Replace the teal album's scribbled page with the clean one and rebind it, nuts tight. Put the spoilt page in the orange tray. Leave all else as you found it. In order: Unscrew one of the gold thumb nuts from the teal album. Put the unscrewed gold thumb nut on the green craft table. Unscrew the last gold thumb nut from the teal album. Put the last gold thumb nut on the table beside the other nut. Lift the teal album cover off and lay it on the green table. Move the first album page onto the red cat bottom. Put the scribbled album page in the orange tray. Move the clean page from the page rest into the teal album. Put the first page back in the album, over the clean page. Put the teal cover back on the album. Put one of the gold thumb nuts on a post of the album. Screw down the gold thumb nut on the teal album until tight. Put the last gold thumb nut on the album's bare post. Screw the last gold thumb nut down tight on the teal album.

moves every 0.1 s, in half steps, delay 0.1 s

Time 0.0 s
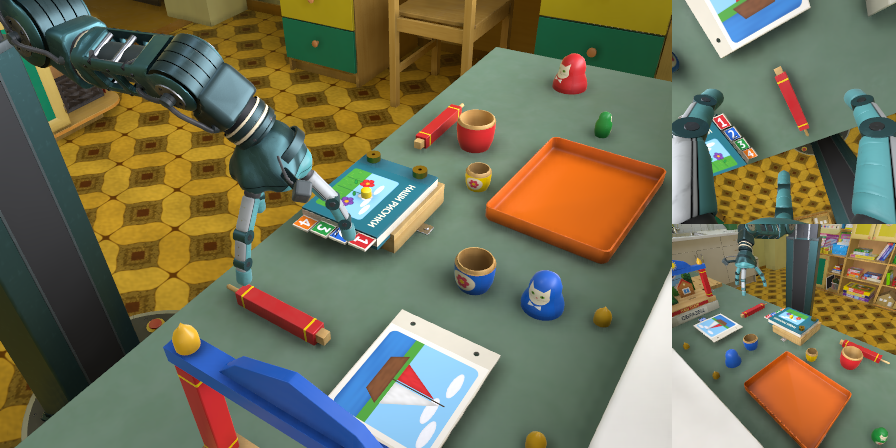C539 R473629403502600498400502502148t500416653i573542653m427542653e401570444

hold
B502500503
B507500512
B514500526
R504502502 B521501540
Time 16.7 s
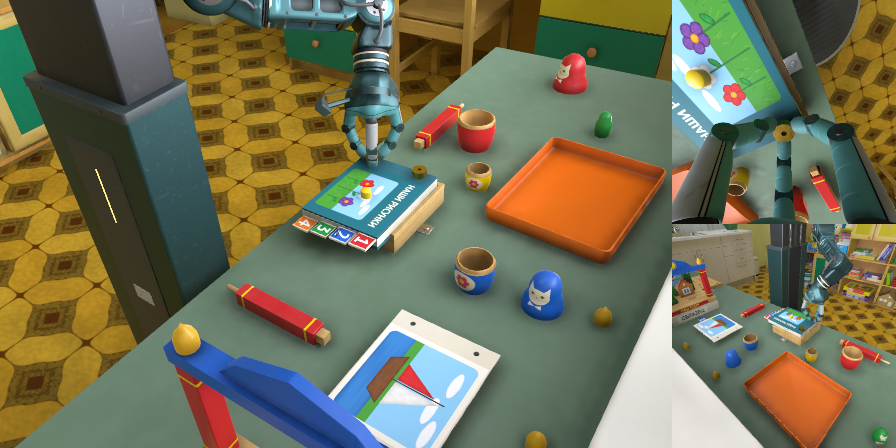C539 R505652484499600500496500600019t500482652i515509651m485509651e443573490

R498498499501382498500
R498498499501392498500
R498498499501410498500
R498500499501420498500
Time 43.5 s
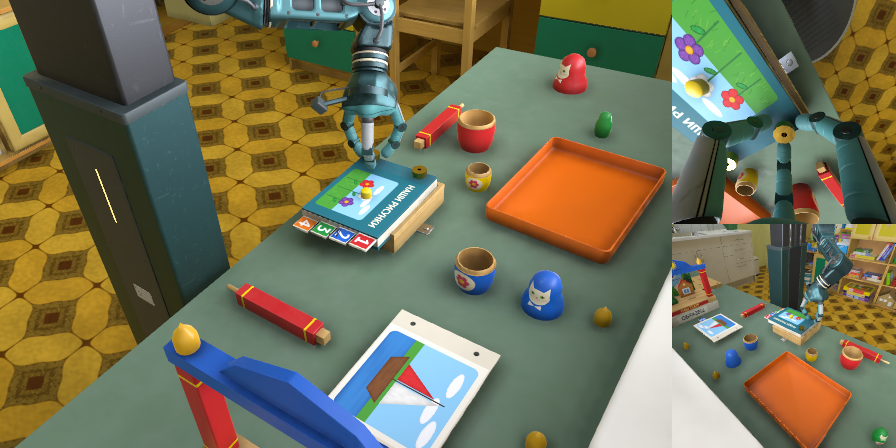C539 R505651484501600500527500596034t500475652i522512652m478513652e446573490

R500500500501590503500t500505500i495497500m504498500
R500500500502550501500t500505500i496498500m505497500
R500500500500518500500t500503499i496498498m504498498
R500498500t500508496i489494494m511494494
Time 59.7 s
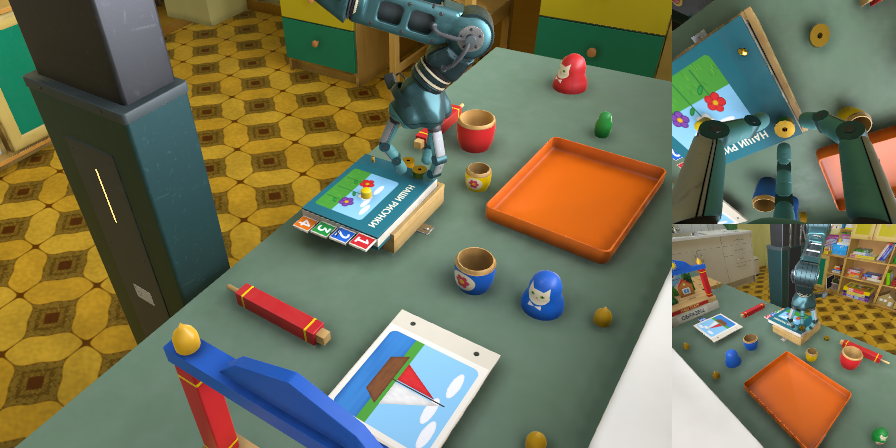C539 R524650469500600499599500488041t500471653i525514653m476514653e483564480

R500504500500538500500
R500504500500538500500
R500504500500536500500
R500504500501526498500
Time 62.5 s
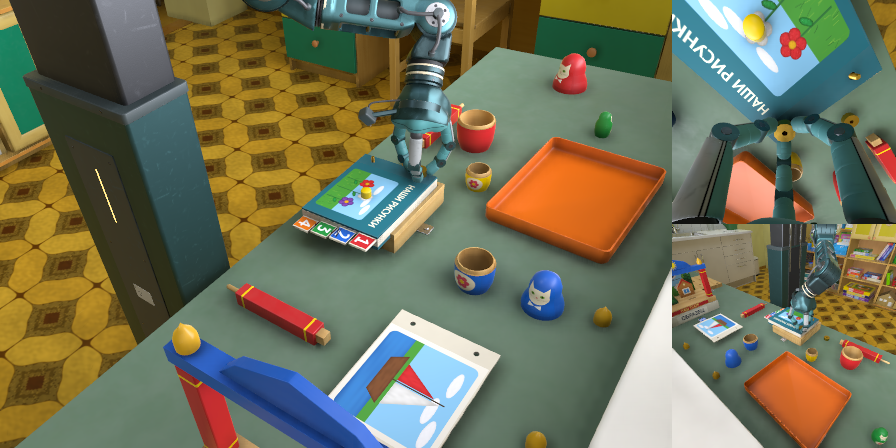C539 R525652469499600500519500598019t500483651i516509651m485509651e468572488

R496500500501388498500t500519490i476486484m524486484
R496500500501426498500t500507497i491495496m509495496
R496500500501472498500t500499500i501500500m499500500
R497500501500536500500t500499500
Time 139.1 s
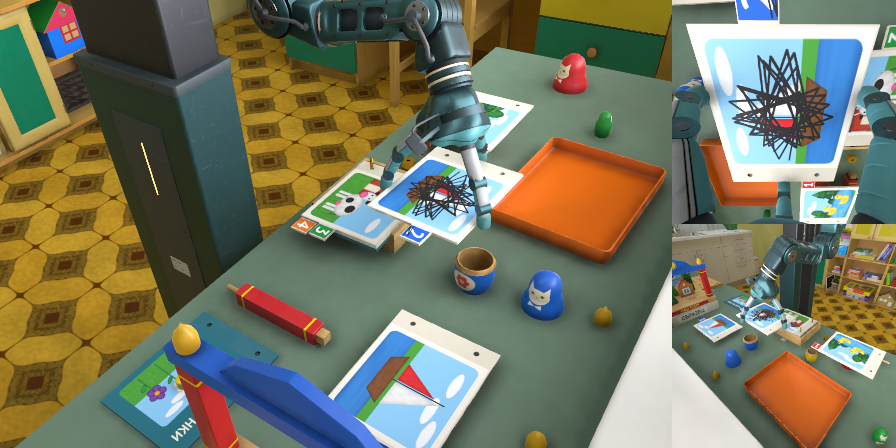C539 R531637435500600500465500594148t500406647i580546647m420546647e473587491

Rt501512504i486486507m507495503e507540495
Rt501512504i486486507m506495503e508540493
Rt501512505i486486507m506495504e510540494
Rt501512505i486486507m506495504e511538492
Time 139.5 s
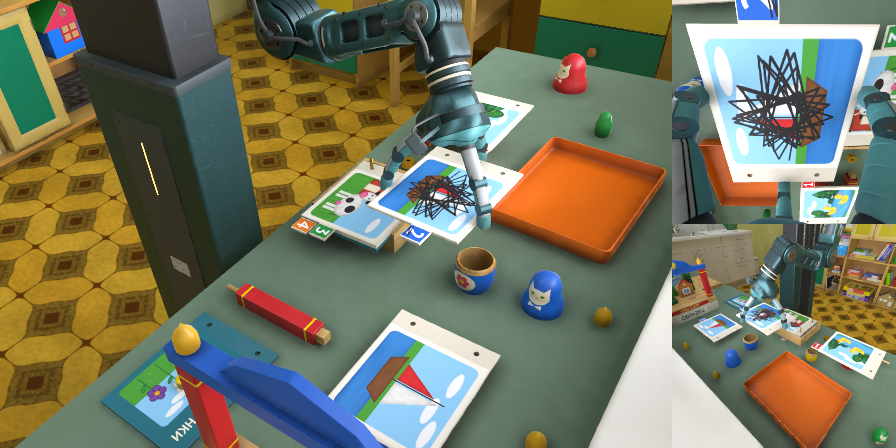C539 R531637435500600500465500594148t500406647i581546647m420546647e473593490

Rt501512505i486486507m506495504e511538492
R500500500t501512505i486486507m506495503e512538490
Rt501512505i486486507m506495503e513538491
Rt501512505i486486507m506495503e512532490
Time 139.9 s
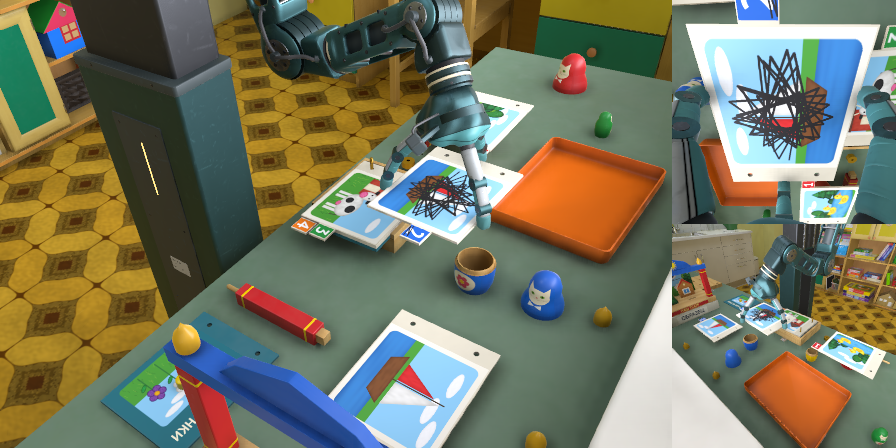C539 R531637435500600500465500594148t500406647i580546647m420546647e476603489

Rt501512505i486486507m506495503e511524492
Rt502512505i486486507m505495503e508518493
R500502500t502513505i486486507m505495503
Rt502513505i486486507m505495503e504510495
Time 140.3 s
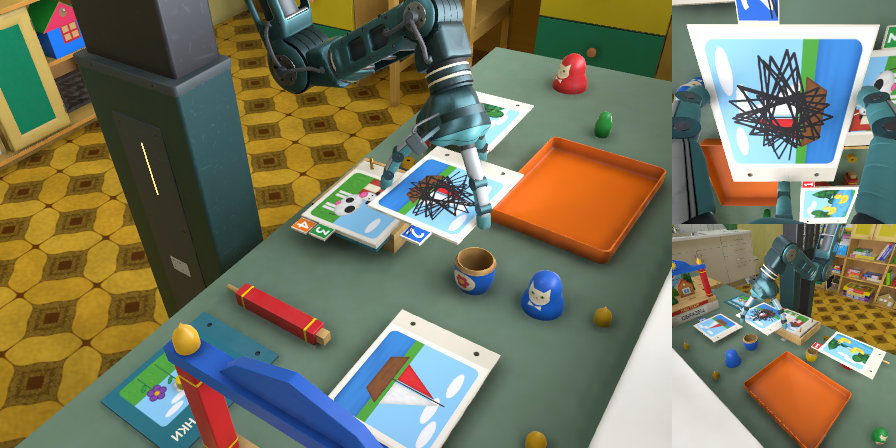C539 R531636435500600500465500594148t500406647i580546647m420546647e477607488

Rt502512505i486486507m505495503
Rt502512505i486486507m505495503
Rt502513505i486486507m505495503
Rt502513504i486486507m505495502
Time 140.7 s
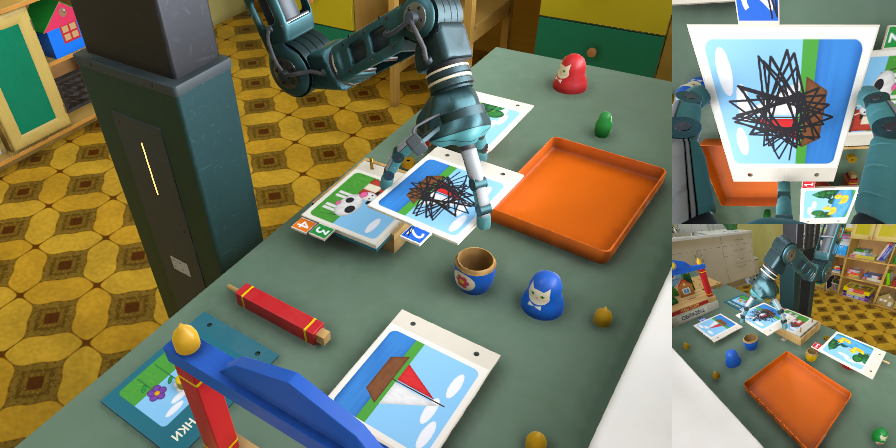C539 R531637435500600500465500594148t500406647i580546647m420546647e478608487

Rt502513504i486486507m505495502
Rt502512504i486485507m505495502
Rt502512505i486485507m505495503 B504500500
Rt502512505i486485507m505495503 B514500500
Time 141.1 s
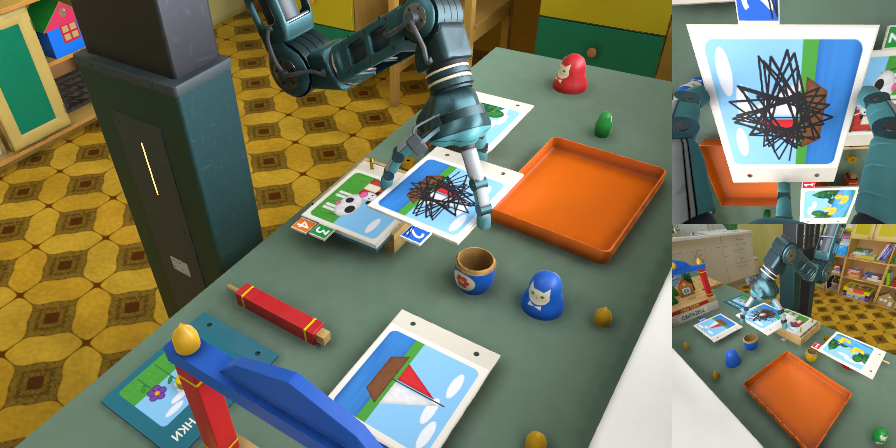C539 R532637435500600500465500594148t500407647i581547647m420546646e478608487

Rt502512505i486485507m505495503 B528500500
Rt502513505i486485507m505495503 B542500500
Rt502513505i486485507m505495503 B553500500
Rt502513505i486485507m505495503 B560500500
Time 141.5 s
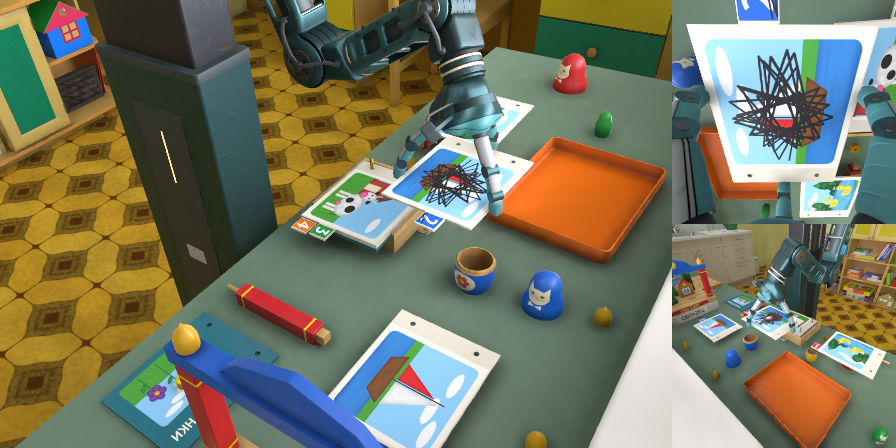C539 R541637447500600500465500594148t500407647i581547647m419547647e487608500

Rt502513505i486485507m505495503 B564500500
Rt502513505i486485507m505495503 B564500500
Rt502513505i486485507m505495503 B560500500
Rt502513505i486485507m505495503 B553500500
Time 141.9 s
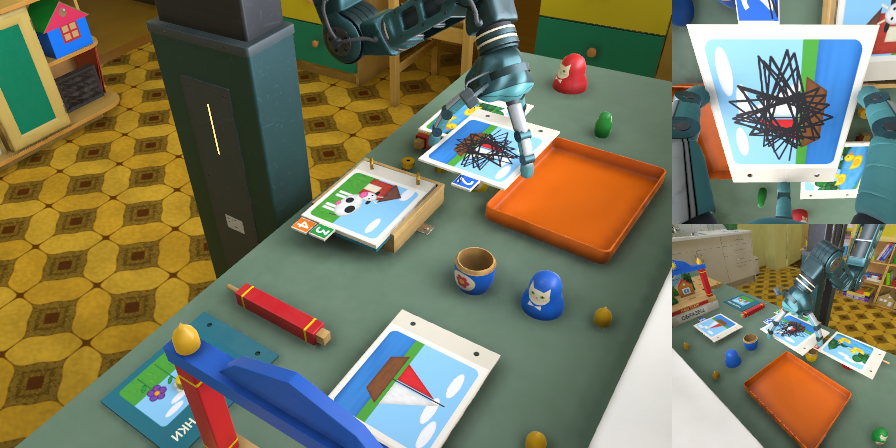C539 R557637469500600500465500594148t500407647i581547647m419547647e503608521

Rt502513505i486485507m505495503 B542500500
Rt502513505i486485507m505495503 B529500500
Rt502513505i486485507m505496503 B515500500
Rt502513505i486485507m505496503
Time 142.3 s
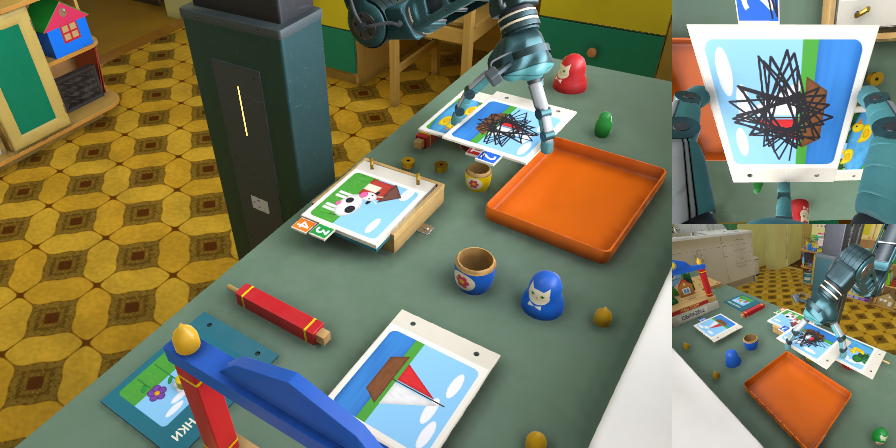C539 R565637480500600499465501594148t500407647i581547647m419547647e511608532

Rt502512505i486485507m505496503
Rt502512505i486485507m505495503
Rt502512505i486485507m505495503
Rt502513505i486485507m505496503
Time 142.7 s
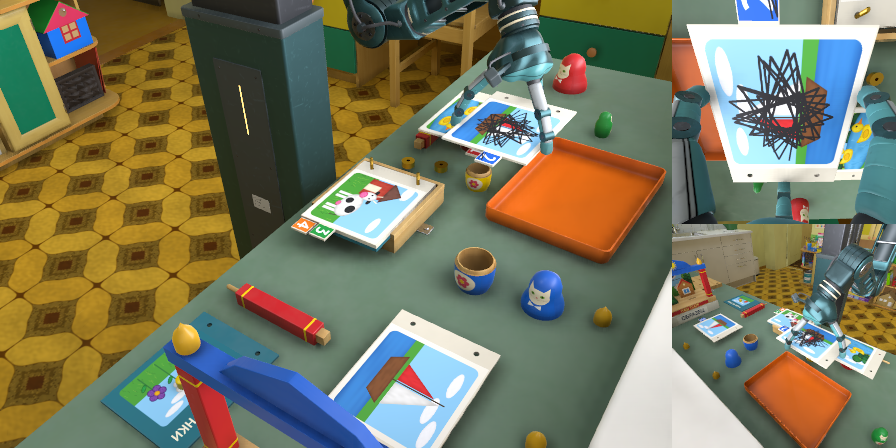C539 R564637479500600500465500594148t500407647i581546647m419547647e511608531

Rt502513505i486485507m505496503
Rt502513505i486485507m505496503
Rt502513505i486485507m505496503
Rt502513505i486485507m505496503
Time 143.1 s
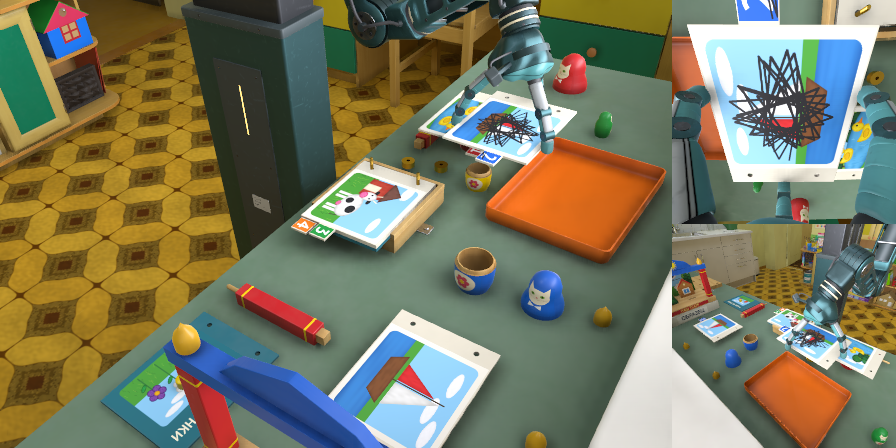C539 R564637479500600500465500594148t500407647i581546647m419547647e511608531

Rt502513505i486485507m505495503
R503502499t502512505i486485507m505495503
R509506491t502512505i486485507m505495503
R521514479t502512505i486485507m505496503
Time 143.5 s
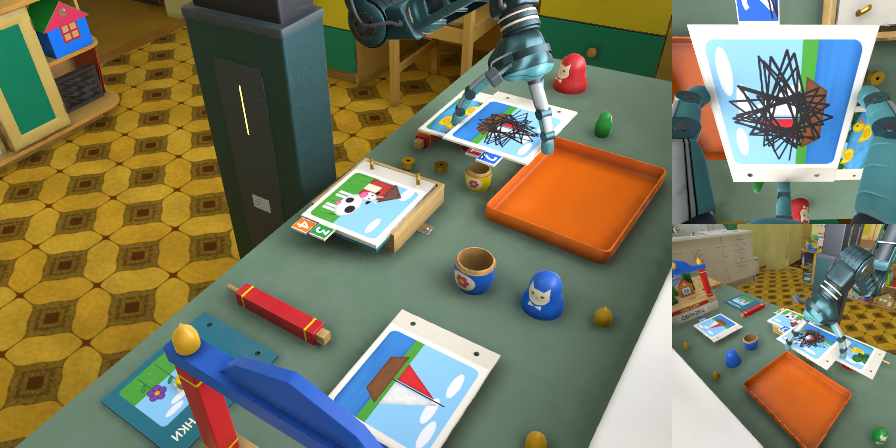C539 R565637479500600500465500594148t500407647i581546647m419547647e511608531

R537526465t502513505i486485507m505496503
R550538451t502513504i486485507m505496503
R562550441500502500500t502513504i486485507m505495502
R566556437t502512504i486485507m505495502
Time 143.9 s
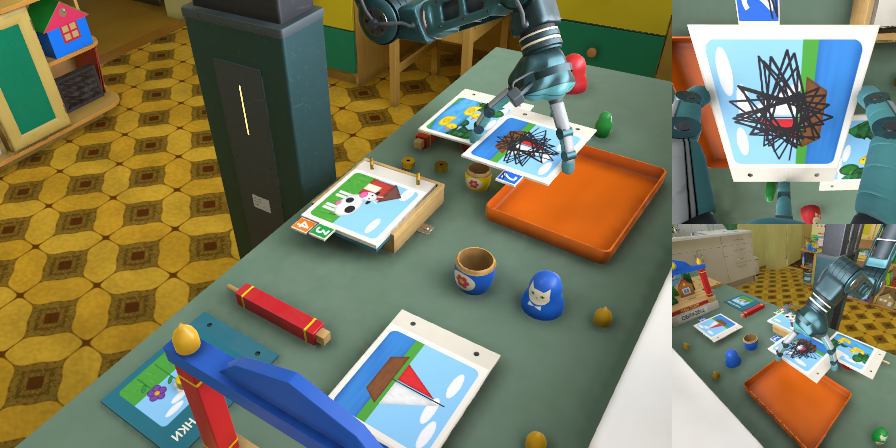C539 R575645469500600500465500594148t500407647i581547647m419547647e518603525

R562554441t502512505i486485507m505496503
R550548453498502499500t502512505i486485507m505496503
R534534467t502512505i486485507m505496503
R520522481t502513505i486485507m505495503
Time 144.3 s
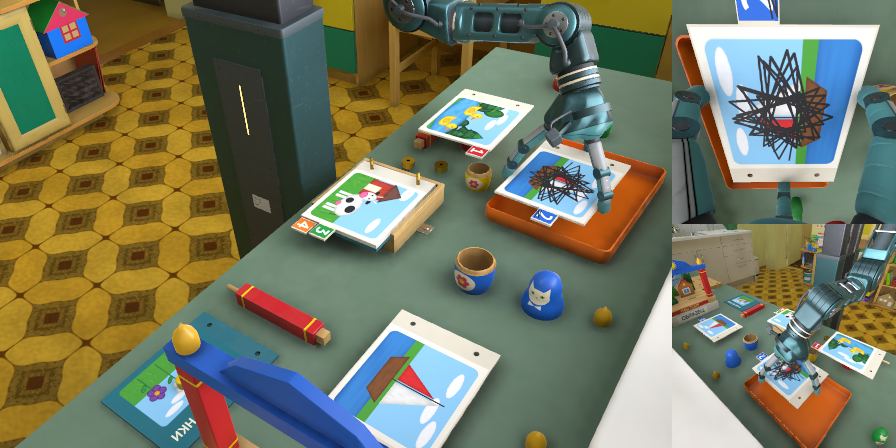C539 R585654460499600501466499594148t500407647i580546647m419547647e526596518

R511510492t502513505i486485507m505495503
Rt502513505i486485507m505495503
R500498500t502512505i486485507m505495503
Rt502512505i486485507m505495503
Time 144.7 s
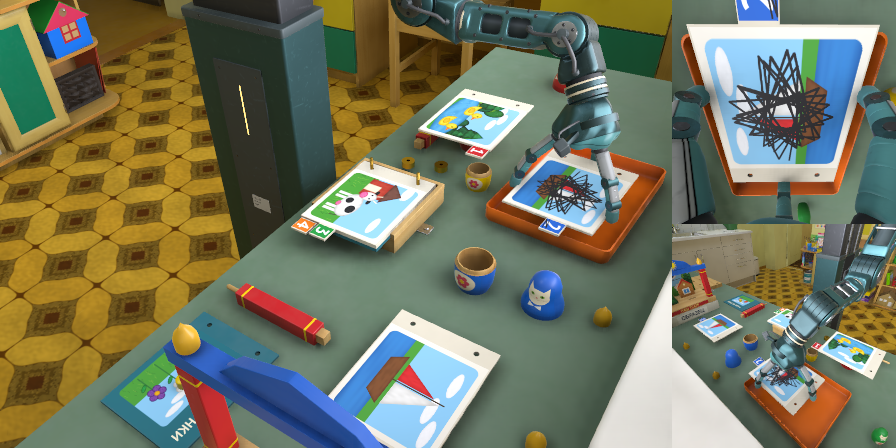C539 R587656458500600500466500594148t500407647i581546647m419547647e529593516

R501500503t502512505i486485507m505495503
R505500507t502513505i486485507m505495503
R511502514t502513505i486485507m505495503
R518504522t502513505i486485507m505495503
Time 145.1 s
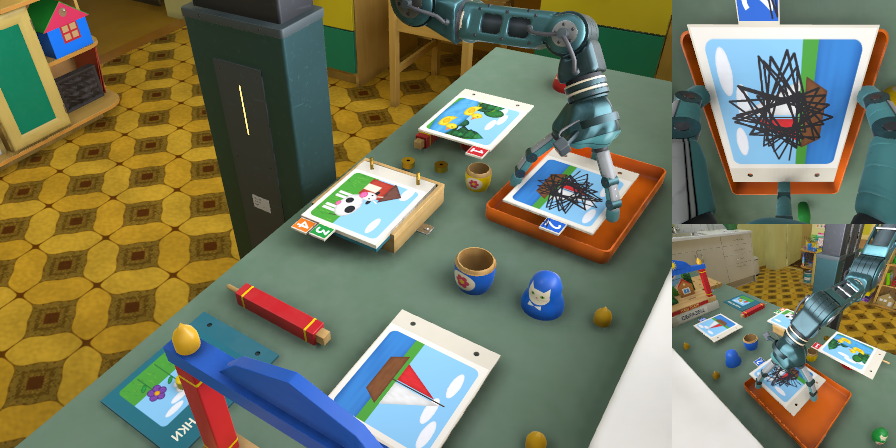C539 R587656459500600500466500594148t500407647i581546647m419547647e529593516

R522506528t502512505i486485507m505495503
R524508529t502512505i486485507m505495503
R520512527t502512505i486485507m505495503
R514516518t502513504i486485507m505495503
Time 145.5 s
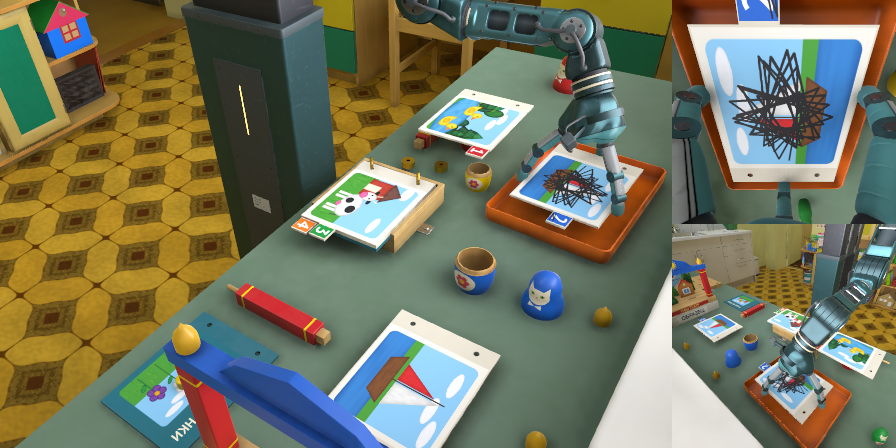C539 R592658465500600500466500594148t500406647i580546647m419547647e532593519

R506520510t502513504i486485507m505495503
R503522504t502512504i486485507m505495503
R501524503t502512505i486485507m505495503
R500522500t502512505i486485507m505495503
